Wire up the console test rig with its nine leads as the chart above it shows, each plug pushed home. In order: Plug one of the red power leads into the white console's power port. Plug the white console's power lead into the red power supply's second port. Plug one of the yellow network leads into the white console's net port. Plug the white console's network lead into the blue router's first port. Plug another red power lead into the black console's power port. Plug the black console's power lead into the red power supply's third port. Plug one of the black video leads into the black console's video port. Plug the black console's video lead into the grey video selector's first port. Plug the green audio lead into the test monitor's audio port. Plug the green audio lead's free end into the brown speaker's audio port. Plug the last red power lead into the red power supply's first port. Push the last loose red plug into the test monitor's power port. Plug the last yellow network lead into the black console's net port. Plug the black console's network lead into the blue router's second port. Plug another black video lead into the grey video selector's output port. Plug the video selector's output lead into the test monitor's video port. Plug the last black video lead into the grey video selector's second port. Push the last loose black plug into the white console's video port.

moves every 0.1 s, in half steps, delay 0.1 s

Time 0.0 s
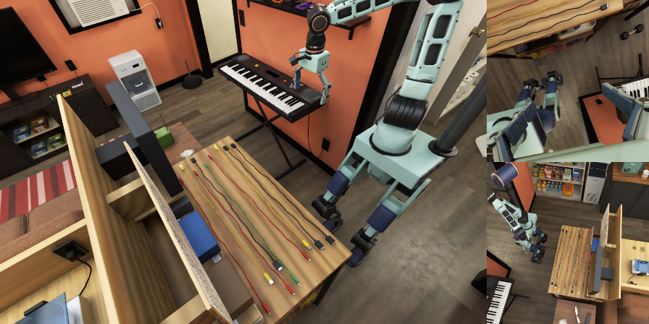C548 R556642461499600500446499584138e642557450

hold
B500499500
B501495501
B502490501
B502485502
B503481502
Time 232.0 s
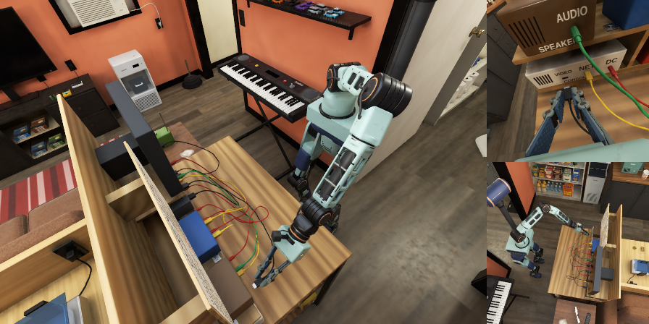C548 R495703305437564456442500581019e581593378

R495502497
R498498500
hold
hold
hold
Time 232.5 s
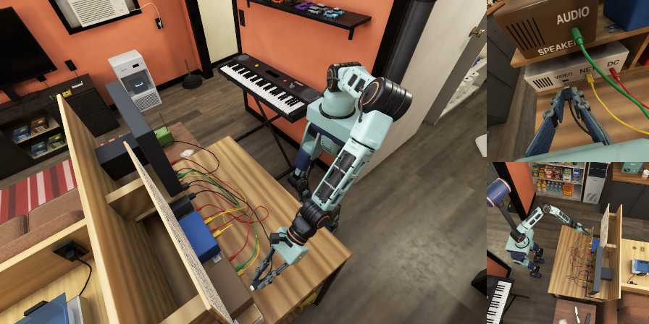C548 R493703304437563456442500582019e582595377

hold
R493500498503502497500
R487498491503502495500
R488498486501502496500
R485500489
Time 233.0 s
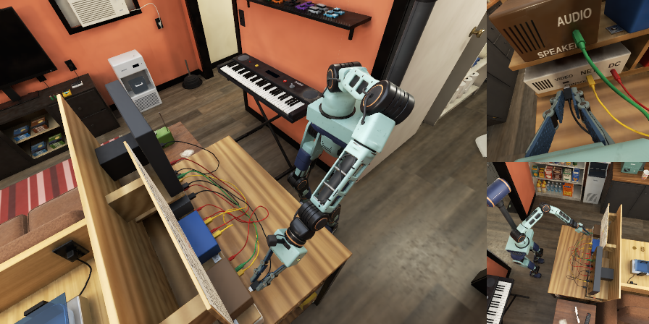C548 R492703303438566457444500583019e583597376

R487498491
R490500494
R491500496
R490500494
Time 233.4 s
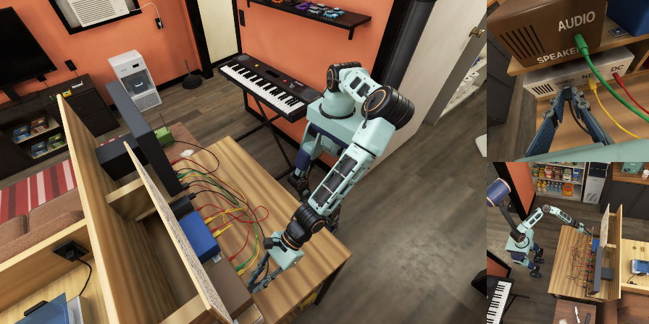C548 R490703302438566458444500583019e584601375

hold
R493500496
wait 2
R488500493
R483500490
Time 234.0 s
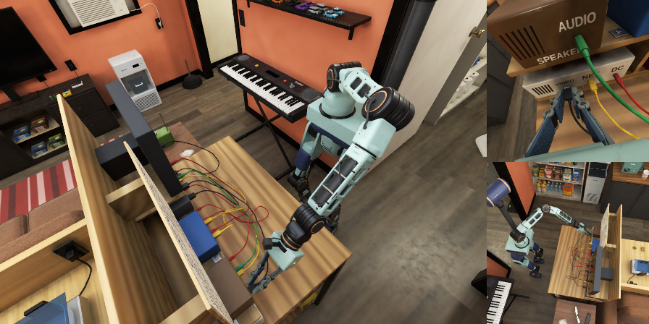C548 R489703301438566458444500583019e585602375

R481498488
R476500487
R481500488
hold
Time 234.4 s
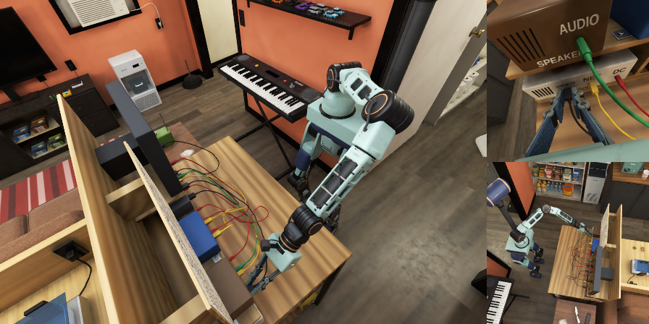C548 R488703300439567458444500583019e585604374

R488498495
R495500497
R498500500
R500500502
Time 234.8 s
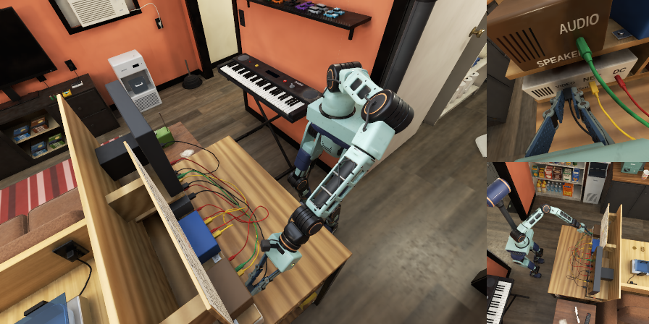C548 R488703300438567458444500583019e585603374

hold
R500498502500500500500
hold
hold
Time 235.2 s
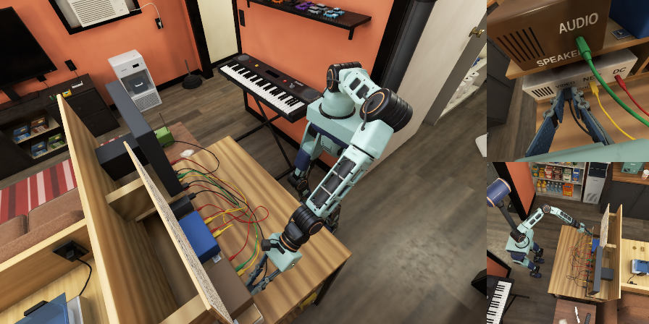C548 R488703300438566457443500582019e584602375

R500498502500500500510
hold
hold
hold
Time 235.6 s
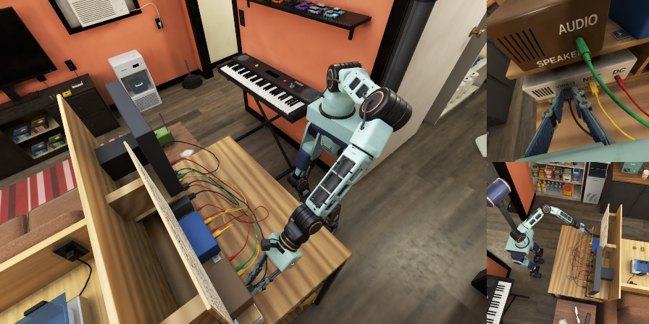C548 R488703301438566457443500582028e583602375

R507494504
R520476514
R537458524
R552444535
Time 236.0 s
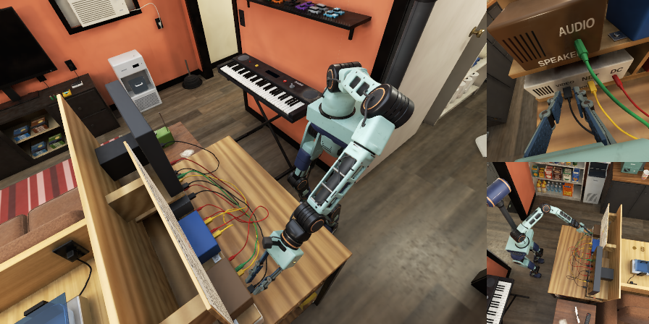C548 R490701302438566457443500582029e584598376

R560440541500500502507
R565444546
R567448547500500500509
R567450547
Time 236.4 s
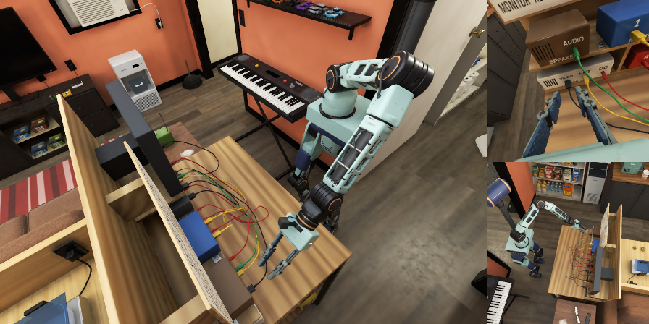C548 R503688311438565457443500582036e592581384

R567450547500502502504
R567450547
R562454544500500502503
R550460537
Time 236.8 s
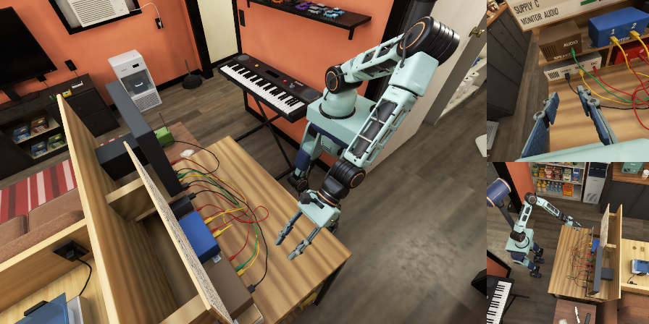C548 R518677321437564456443500582045e606569395

R538470528
R530480519
R515488513
hold
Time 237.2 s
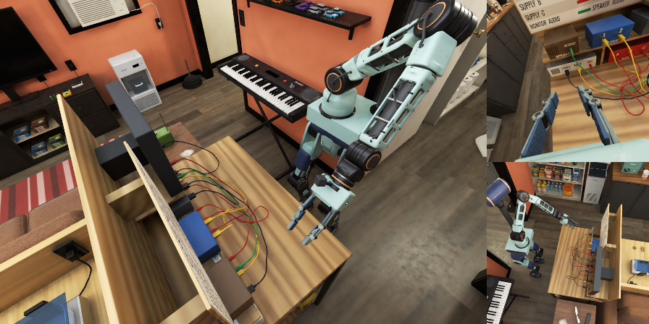C548 R527669328437564456442500582049e617564403

hold
R500500500
hold
R500500500
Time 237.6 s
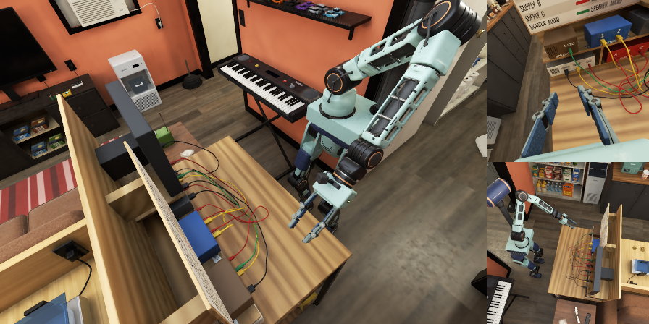C548 R528669329437564456443500582049e619565404

hold
hold
hold
hold
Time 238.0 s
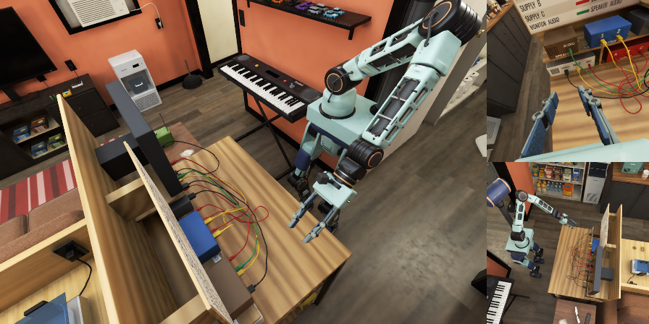C548 R528669329437564456443500582049e620565404

hold
hold
hold
hold
